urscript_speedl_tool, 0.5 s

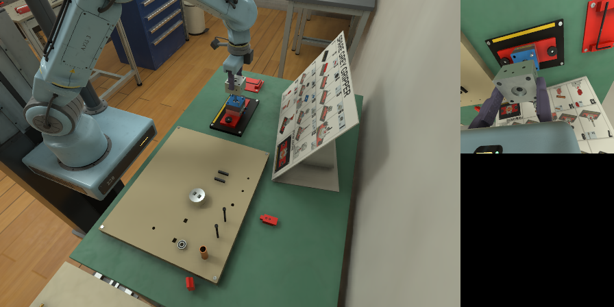R 19 478 729, 0 100 0, 39 0 92, 54. Base. Camera 602, -1 77 64, 100 2 0

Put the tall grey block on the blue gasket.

speedl(in_tool([-0.001, 0.001, 0.033, 0.00, 0.02, 0.02]), a=5)
rq_move(99)
set_base([0.000, 0.000, 0.000])
